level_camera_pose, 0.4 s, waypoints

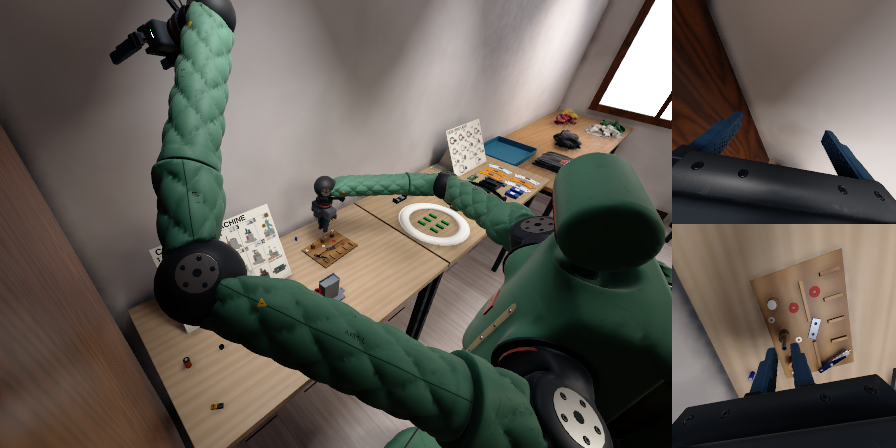R -3 861 1106, 0 100 0, 68 0 -73, 20. L -407 161 765, -85 47 24, 38 24 89, 110. Base. Camera 950, 4 60 80, 100 -6 0
R499715527500600500568500427020 L398540441415547524538524589110 B500500500

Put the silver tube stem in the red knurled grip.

R500722526500600500568500427020
